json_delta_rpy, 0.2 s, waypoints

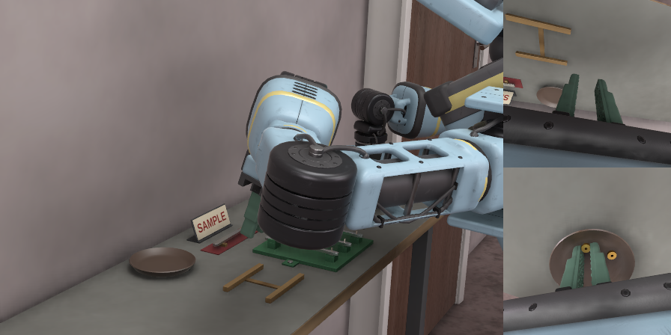R 468 -280 16, 0 0 -100, 73 69 0, 11. L 418 298 141, 29 4 -96, 0 100 4, 24. Base. Camera -168 1343 570, 48 -84 -27, -87 -50 3

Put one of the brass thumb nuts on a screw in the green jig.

{"right": {"position": {"x": 0.1, "y": 0.0, "z": 1.5}, "rotation": {"roll": 0.1, "pitch": -0.1, "yaw": -0.1}, "grip": 0.00}, "left": {"position": {"x": 0.1, "y": 0.0, "z": 0.0}}}
